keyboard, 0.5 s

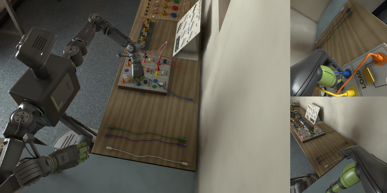R -274 869 361, -16 87 47, 94 -1 35, 96, tips 15 -12 123, 21 106 124, 4 106 125, -13 107 122, -28 104 102. L -15 1169 968, 25 97 -1, -1 1 100, 0, tips 14 -36 124, 16 -53 125, 7 -44 67, -10 -41 60, -21 -40 55. Base. Camera 1247, 2 81 59, 100 -2 0

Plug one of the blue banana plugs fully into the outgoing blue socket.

R> d1 L> r9 w1 thumb 0 7 2 index -1 -9 2 middle 0 1 4 ring 0 0 2 little 0 1 2
